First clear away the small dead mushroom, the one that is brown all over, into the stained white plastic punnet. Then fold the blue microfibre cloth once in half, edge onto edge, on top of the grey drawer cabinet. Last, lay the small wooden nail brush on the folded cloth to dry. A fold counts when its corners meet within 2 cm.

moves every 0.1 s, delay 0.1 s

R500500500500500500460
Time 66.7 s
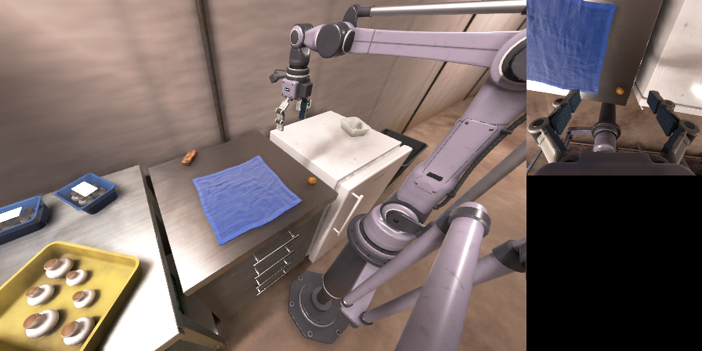C543 R522574391500600500572500570106

R504506498500498500460
R510514494500496500460
R517524490500493500470
R522532486500490500500
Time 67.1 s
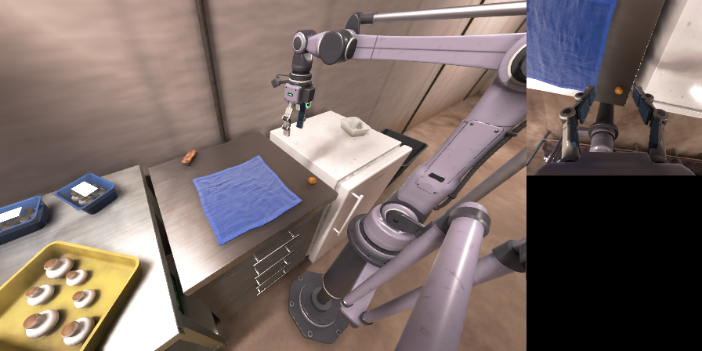C543 R524578389500600500568500573063

R526537484500488500500
R527538483500488500500
R527538484500488500500
R527538484500488499500
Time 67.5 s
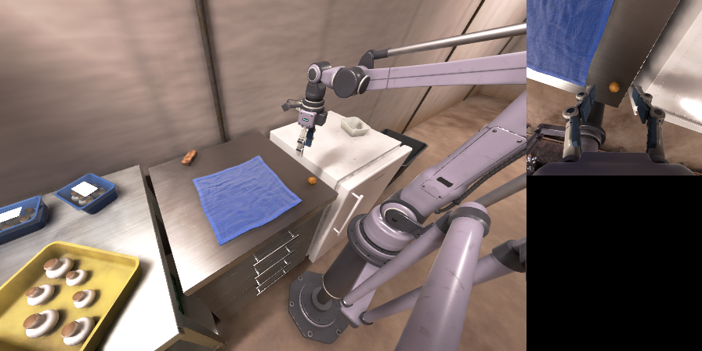C543 R536594382499600500555500584064

R524534485500489499500
R520528488499491499500
R513518493499494500500
R505507497500498500500
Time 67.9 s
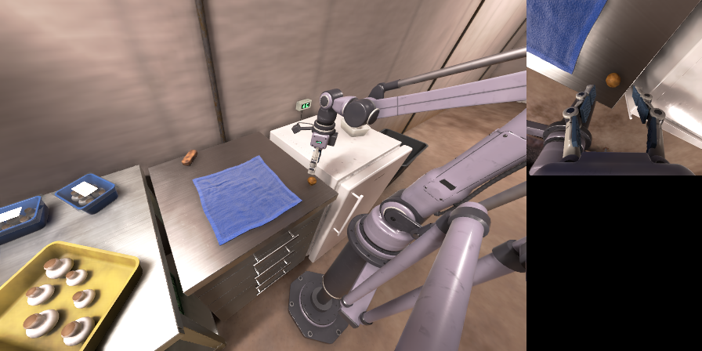C543 R546608377500600500541500591064

R501501499
hold
hold
R501506500
R502516499
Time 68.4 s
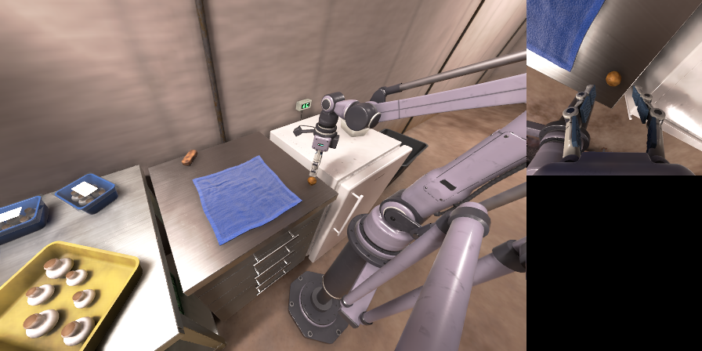C543 R546609376500600500540500591064

R502523498
R502525498
R503524499
R502522499
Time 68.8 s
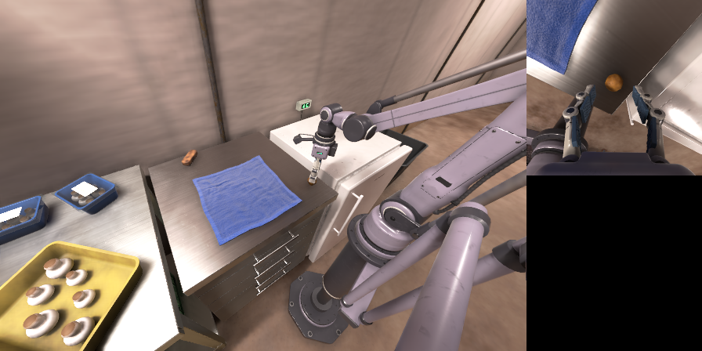C543 R547618376500600500541500591064

R501515499
hold
hold
R500500500500500500468
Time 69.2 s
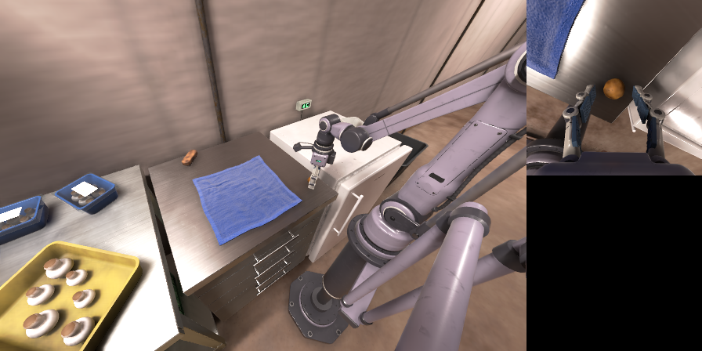C543 R548625375500600500541500591064

hold
R500500500
hold
hold
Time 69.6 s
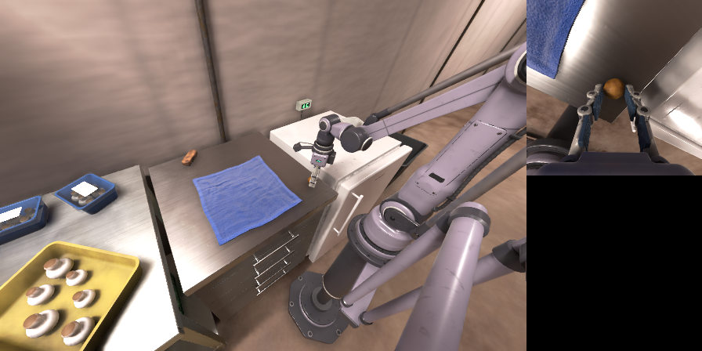C543 R548625375500600500541500591036

hold
R503489504
R506476508501500500500
R510466513502500499500
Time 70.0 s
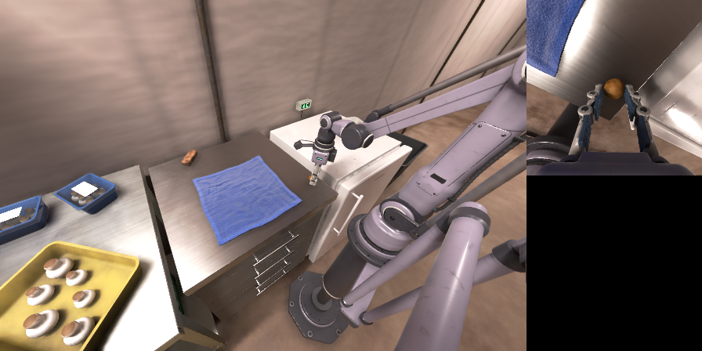C543 R549621376500600500540500591035

R514462519503500499500
R520466528503500499500
R526475536503500499500
R530486542503500499500
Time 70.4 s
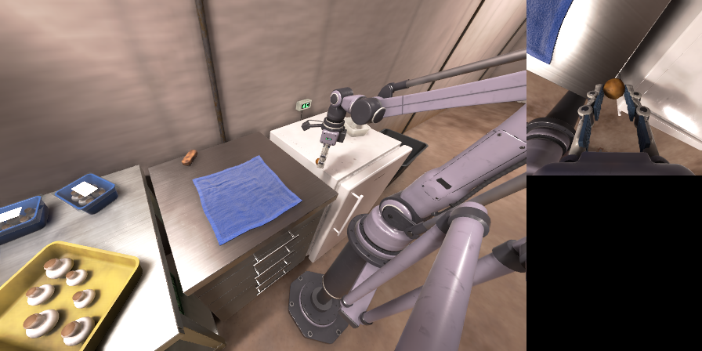C543 R556606386501600504540496591035

R532495544503500499500
R533499544503500499500
R532501543503500499500
R532501544504500498500
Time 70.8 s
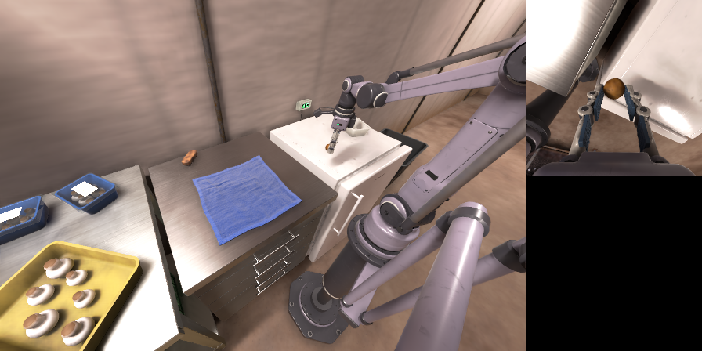C543 R570604405501600507540493591035

R532500544504500498500
R532500544503500499500
R532500544503500499500
R532500544503500499500
